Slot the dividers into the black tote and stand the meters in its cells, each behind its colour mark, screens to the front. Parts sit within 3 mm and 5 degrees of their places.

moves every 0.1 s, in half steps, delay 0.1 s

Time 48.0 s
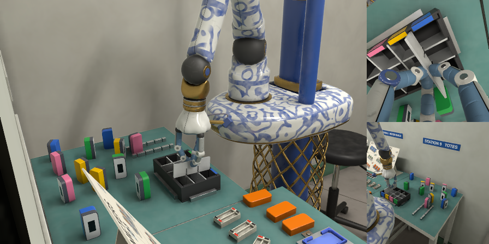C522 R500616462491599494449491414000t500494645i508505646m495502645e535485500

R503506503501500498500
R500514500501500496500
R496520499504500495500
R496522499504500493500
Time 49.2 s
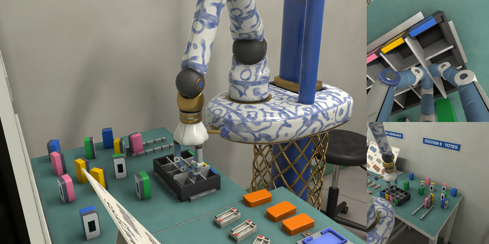C522 R500623462497600497449496414000t500494645i508505646m495502645e529491496

Rt500516490i478487484m521489484
Rt500501500i499500500m501500500
Rt500499500i501500500m499500500
Rt500499500i501500500m499501500
R500496500t500499499i501500499m499501499
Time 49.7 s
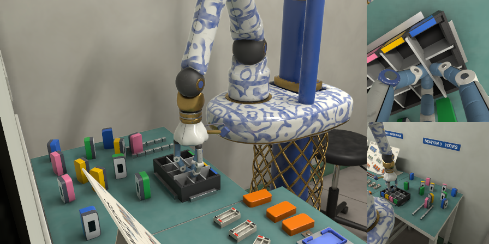C522 R500623462497600497449496414002t500492646i510506647m493503646e529491496

R500494500t500498499i501501499m499501499
R499492502t500492500i505503499m493505500
R499494502t500490501i506503499m491506501
Rt500492501i504502500m493505501
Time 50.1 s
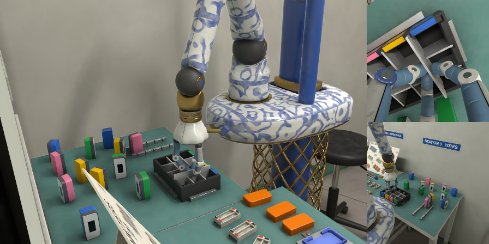C522 R500622462497600497449496414007t500489645i512507646m491504645e529490496

Rt500498501
hold
hold
hold
R485482495500488500500
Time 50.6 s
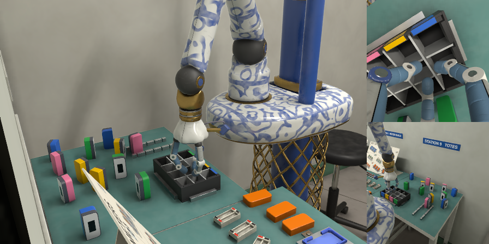C522 R500622462497600497449496414020t500482646i516509646m484509646e529490496

R468464489502474501500
R440456483503452499500
R416458473503430499500e460508512
R401472468503416499500
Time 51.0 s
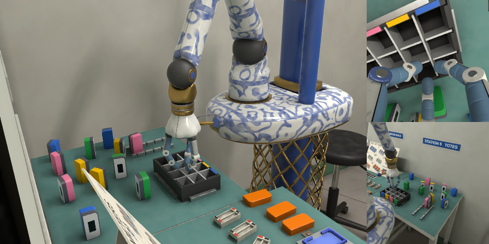C522 R493615460498600498467497406020t500482646i516509646m484509646e527489500

R401490468504414501500t500497500i503501500m498502500
R412502473502426501500t500491500i507504500m493505500
R432506478500442500500t500486500i512507500m488507500
R460508487500466500500
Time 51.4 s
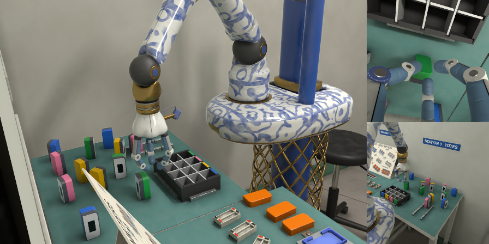C522 R472612454499600500526500403025t500479646i518510646m482510646e514496499

R483510494500484500500
R496508499
hold
hold
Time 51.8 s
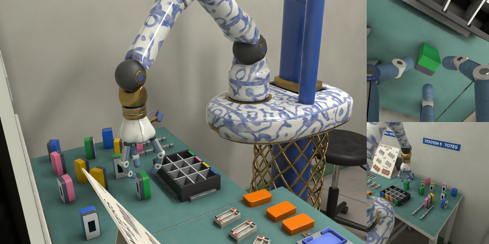C522 R466614452500600500542500409048t500468647i528516646m472516646e509499499

R500498500
hold
hold
R500512500499500502500
R500526500t500503500i498499500m502499500
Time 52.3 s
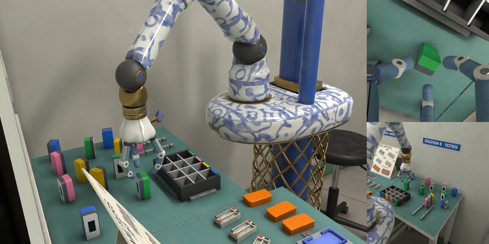C522 R466614452500600500542500409048t500468647i528516646m472516646e509499499

R500526500t500508500i493496500m507496500
R499520502t500512500i490494500m510494500
R499512502t500511500i490494500m510494500
R500506500t500502499i497498499m503498499
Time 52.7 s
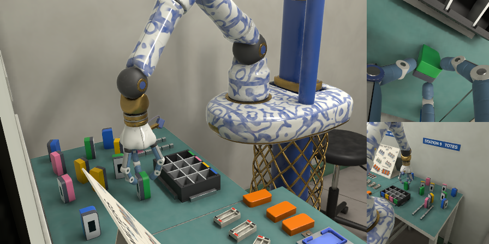C522 R466619452499600500542500409032t500477647i522512647m478512647e507502497

Rt500505497i492496496m507496496
Rt500509495i486492492m513493493
Rt500511495i484492492m515492492
Rm515493493
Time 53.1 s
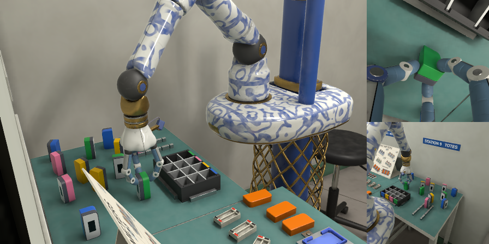C522 R466620452499600500542500409029t500479646i520511646m480511646e507502497

R500498500
R501482503500502500500
R503464505500510500500
R511444512500528500500
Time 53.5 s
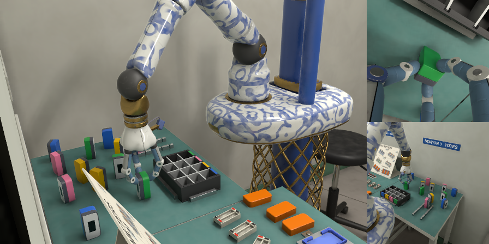C522 R466618452499600500541500409028t500479645i520511646m480511645e508501497

R517436520500548500500
R524450529498568499500
R528474537498584499500
R529492539500590500500
